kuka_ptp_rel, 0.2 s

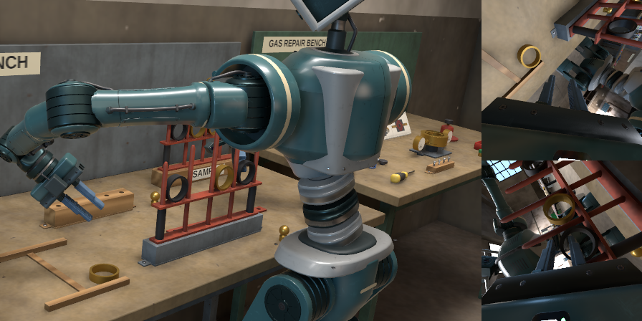R joints 55 42 -75 83 -37 95 -3, 334 -114 202, -73 66 -19, 2 -26 -97, 26. L joints 84 66 -112 80 -44 92 -36, 347 338 158, -52 -58 -63, -39 -49 78, 26. Torso joints 435. Base. Camera -728 1134 700, 62 -73 -29, -73 -67 12

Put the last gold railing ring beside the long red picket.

; hold
